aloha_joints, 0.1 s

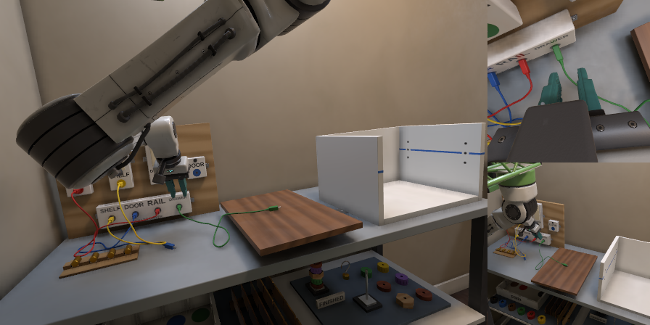R joints -94 57 95 107 -58 -66 4, 765 167 125, 47 -14 -87, -30 -95 -1, 26. Torso joints 556. Base. Camera -5 231 305, 92 -36 -14, -37 -92 -10
[-1.633, 0.990, 1.666, 1.875, -1.014, -1.146, 0.063, 0.27, 0.556, 0.000, 0.000, 0.000]

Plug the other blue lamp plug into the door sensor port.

[-1.617, 1.095, 1.682, 1.886, -1.188, -1.235, 0.269, 0.27, 0.556, 0.000, 0.000, 0.000]
